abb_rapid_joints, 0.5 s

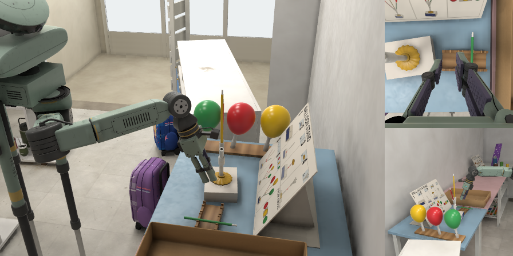R joints 63 107 -80 102 -85 77 39, 799 -69 148, 38 3 -92, 6 -100 -1, 24. Torso joints 620. Base. Camera 1059 -1065 877, -26 84 -48, 96 29 -2
MoveAbsJ [62.6,106.7,-80.3,101.6,-85.1,77.5,38.8], vmax, fine, tool0;
g_MoveTo 24.5;
Set_torso [619.6];
Set_base [0.0,0.0,0.0];

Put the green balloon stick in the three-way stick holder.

MoveAbsJ [42.7,103.2,-93.6,61.0,-74.3,101.6,15.9], vmax, fine, tool0;
